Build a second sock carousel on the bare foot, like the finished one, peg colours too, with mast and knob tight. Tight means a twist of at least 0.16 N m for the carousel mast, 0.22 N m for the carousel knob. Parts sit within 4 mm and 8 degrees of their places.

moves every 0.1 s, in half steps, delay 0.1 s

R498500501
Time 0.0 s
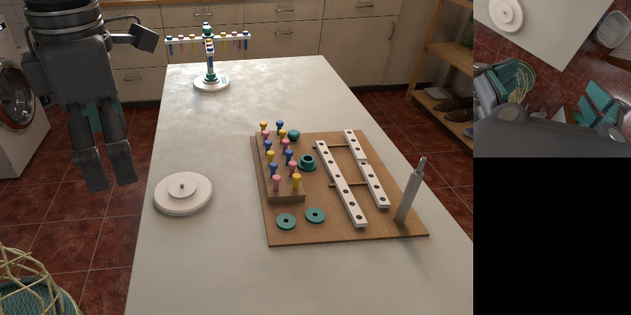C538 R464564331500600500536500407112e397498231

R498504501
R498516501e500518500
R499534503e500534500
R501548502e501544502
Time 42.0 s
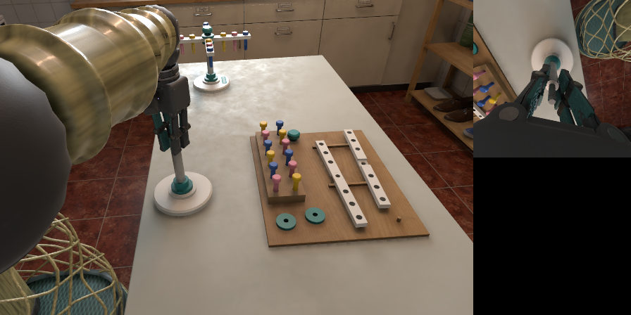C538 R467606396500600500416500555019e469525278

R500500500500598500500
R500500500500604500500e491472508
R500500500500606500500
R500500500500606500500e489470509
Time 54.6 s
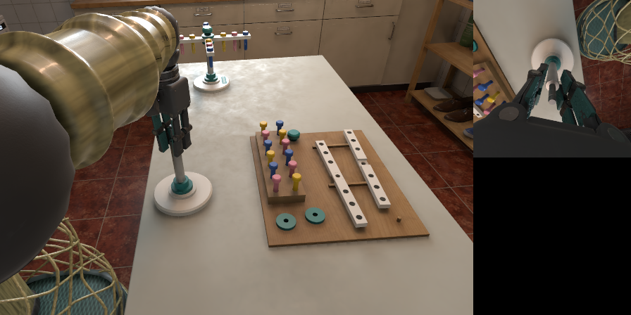C538 R467606396500600500410500543019e470527278

hold
R500500500500532500500
R500500500500564500500e496482505
R500500500500584500500
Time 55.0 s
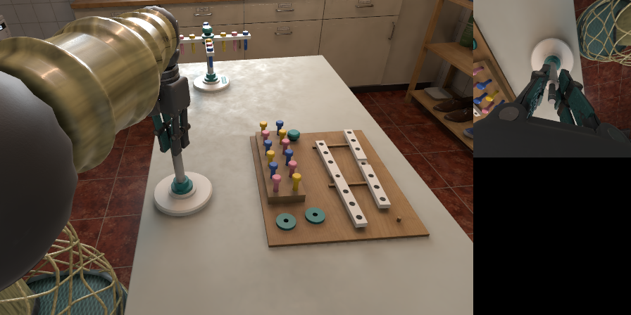C538 R467606396500600500417500555019e469526278

R500500500500596500500e492474507
R500500500500598500500
R500500500500600500500e492472509
R500500500500604500500
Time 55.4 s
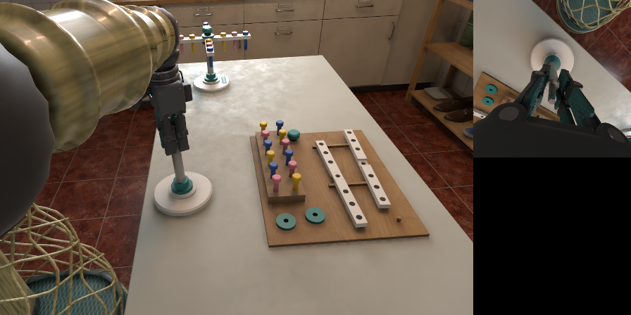C538 R467606396500600501474500596019e468520279

R501500502500604500500e492470509
R501500502500606500500
R500500500500606500500e488468512
R500500500500606500500
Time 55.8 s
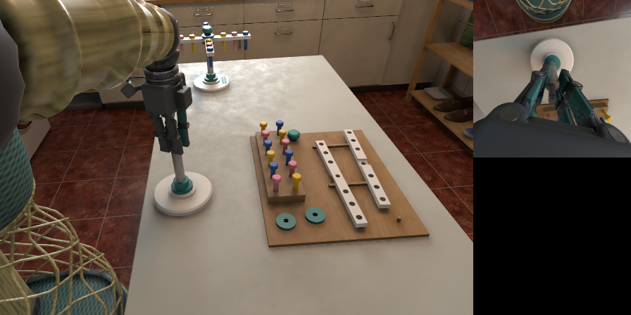C538 R467606396500600500541500591019e466514281

R500500500500606500500e486466513
R501500502500606500500
R501500502500606500500e485462518
R500500500500608500500
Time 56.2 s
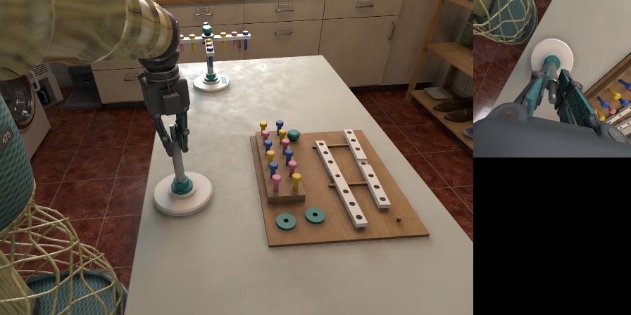C538 R467606396500600500597500524019e462505284

R501500502500608500500e482458520
R499500503500606500500
R501500502500604500500e479456524
R501500502500606500500e480456525
